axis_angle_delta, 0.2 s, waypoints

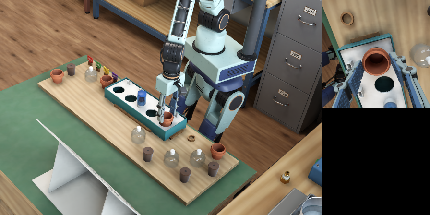R 409 252 110, -1 0 -100, 97 24 -1, 56. Base. Camera 1220 1326 1230, -46 -63 -63, -84 53 9

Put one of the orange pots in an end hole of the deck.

position: 0.0 0.0 -2.0; rotation: -0.64 -0.76 -0.07 0.6; gripper: 4.2
base: -0.1 0.0 0.0
